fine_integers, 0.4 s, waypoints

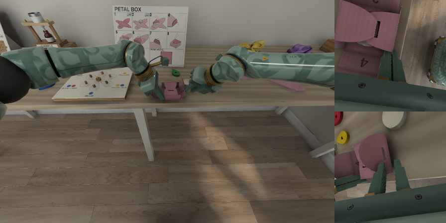R 655 -109 53, 49 40 -77, 0 -89 -46, 16. L 643 14 22, 6 -44 -90, -100 1 -7, 1. Base. Head -1 48. Camera 237 -1 378, 67 -1 -75, -2 -100 0
65450,-10900,5252,-25911,1662,-6833,1610,64285,1449,2226,19692,-20177,5319,52,0,0,0,-188,8424

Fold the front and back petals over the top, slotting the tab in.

65451,-8931,4666,-24082,2217,-6376,1616,64290,1420,2210,19704,-20181,5315,2,-6,-9,0,-167,8406
